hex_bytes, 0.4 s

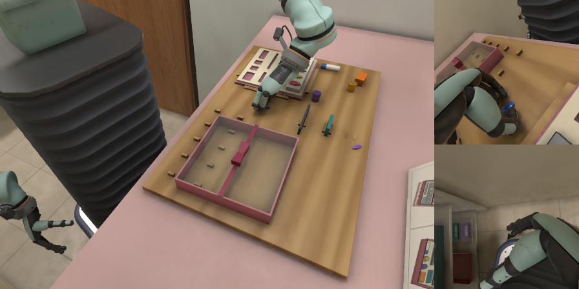R -427 704 312, 88 47 -3, -44 80 -41, 81, tips 13 -10 103, 18 89 104, 3 90 105. L 103 438 527, -14 98 14, 66 -1 75, 12, tips 14 -22 91, 14 -56 92, 5 -37 63. Base. Camera 1255, -2 74 67, 100 2 0

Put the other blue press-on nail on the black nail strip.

8008008008008008000008008008008008008008008008007F77F6847800800800DDE8017E1800800800800800800800800800800
